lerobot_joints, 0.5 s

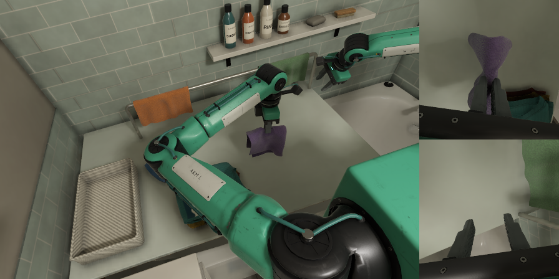R joints 100 47 -110 100 -105 57 -29, 688 -239 184, 43 10 -90, 90 -5 43, 44. L joints 76 28 -76 105 80 -100 150, 541 75 186, -1 0 -100, -97 26 1, 7. Torso joints 696. Base. Camera 4 368 820, 66 -10 -74, -29 -95 -13
{"right_j1.pos": 100.1, "right_j2.pos": 46.6, "right_j3.pos": -110.2, "right_j4.pos": 100.1, "right_j5.pos": -104.8, "right_j6.pos": 57.0, "right_j7.pos": -28.7, "right_grip.pos": 40, "left_j1.pos": 76.2, "left_j2.pos": 28.3, "left_j3.pos": -76.0, "left_j4.pos": 105.3, "left_j5.pos": 80.5, "left_j6.pos": -100.1, "left_j7.pos": 149.9, "left_grip.pos": 6, "t1.pos": 696.5, "forward.pos": 0.0, "left.pos": 0.0, "turn_left.pos": 0.0}

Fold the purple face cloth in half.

{"right_j1.pos": 100.1, "right_j2.pos": 46.6, "right_j3.pos": -110.2, "right_j4.pos": 100.1, "right_j5.pos": -104.8, "right_j6.pos": 57.0, "right_j7.pos": -28.7, "right_grip.pos": 40, "left_j1.pos": 76.2, "left_j2.pos": 28.3, "left_j3.pos": -76.0, "left_j4.pos": 105.3, "left_j5.pos": 80.5, "left_j6.pos": -100.2, "left_j7.pos": 149.7, "left_grip.pos": 4, "t1.pos": 696.5, "forward.pos": 0.1, "left.pos": -0.1, "turn_left.pos": 0.0}
